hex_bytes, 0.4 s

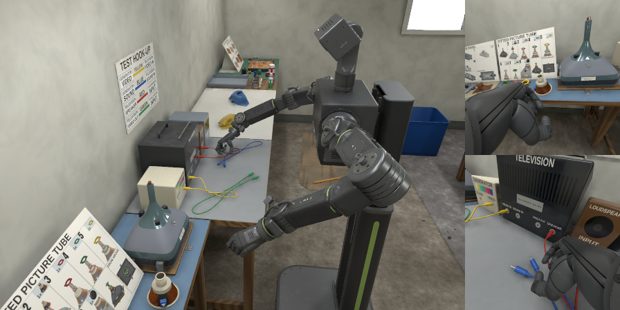R -52 867 1581, 2 88 -47, -100 0 -3, 9, tips 15 24 90, 15 55 91, 5 36 63, -8 34 55, -18 33 50. L 12 748 796, -18 88 43, 93 0 37, 8, tips 15 -25 91, 15 -54 92, 5 -36 62, -9 -34 55, -18 -32 50. Base. Camera 911, -1 48 88, 100 1 0

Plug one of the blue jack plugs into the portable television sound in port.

7F080D81C800800800E35800800800800800800800800800800800800800800800800800800800800800E76800800800800800800800800800800800800800800800800800800
